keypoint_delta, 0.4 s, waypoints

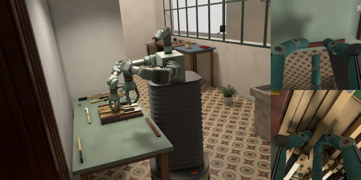R -248 712 1684, -5 100 -6, -25 5 97, 7, tips 0 -15 146, 5 8 143, -5 7 143. L -91 551 1425, 0 100 0, -59 0 81, 31, tips 0 24 147, 20 -12 147, -21 -12 147. Base. Camera 771, -4 31 95, 99 12 0

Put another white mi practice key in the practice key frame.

R500500501498501506501501494t500511494i494493495m507492494 L500500500t500500500i500500500m500500500 B500500500
